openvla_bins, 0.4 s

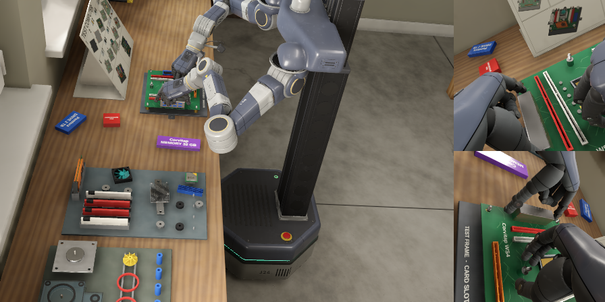R -161 -249 2147, -14 74 66, -53 51 -68, 26, tips 15 26 124, 23 67 125, 6 67 125, -10 40 65, -21 39 59. L -201 -183 2060, -15 54 83, 99 7 13, 72, tips 15 13 123, 15 -106 124, 6 -43 74, -10 -40 65, -21 -39 59. Base. Camera 1293, 11 -74 -66

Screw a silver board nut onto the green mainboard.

130 120 121 128 128 128 82 128 125 128 128 132 128 128 132 128 128 128 129 128 128 128 129 120 120 128 128 128 192 128 128 128 128 128 128 128 128 128 128 128 129 128 128 128 128 128 128
